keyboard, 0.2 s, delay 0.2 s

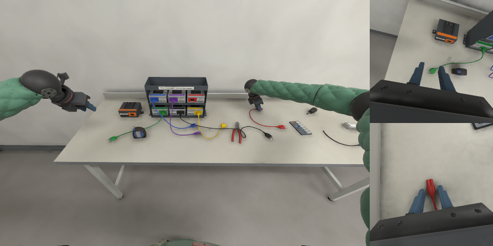R 535 587 779, 53 85 4, 8 0 -100, 33. L -448 378 496, 0 85 52, 100 0 0, 36. Base. Head 0 43. Camera 604, 0 69 73, 100 0 0

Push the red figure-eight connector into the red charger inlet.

R> x33
